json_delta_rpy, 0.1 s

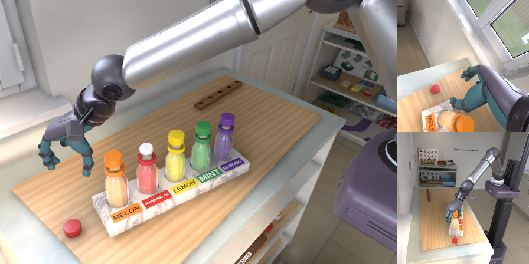R 576 450 1028, -1 -4 -100, 84 54 -3, 61, tips 26 14 124, 24 90 125, 6 90 125, -10 40 66, -22 39 59. Base. Camera 86 649 1491, 51 -62 -60, -73 -67 7

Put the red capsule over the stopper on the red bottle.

{"arm": {"grip": 0.75}}
